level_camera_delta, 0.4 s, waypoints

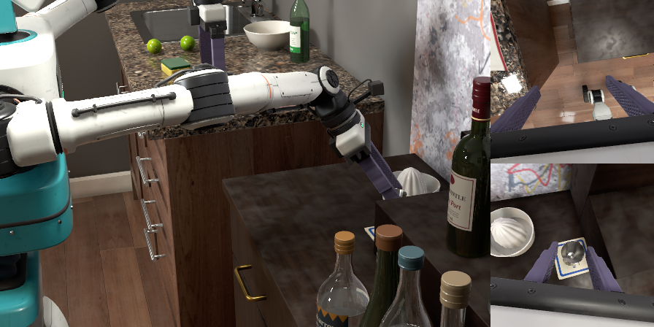R 260 656 1314, 56 83 -8, -14 0 -99, 55. L -90 508 1619, 0 100 0, 24 0 -97, 128. Camera 745, -2 41 91, 100 4 0

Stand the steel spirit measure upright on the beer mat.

R439444514500486500500 L500500500
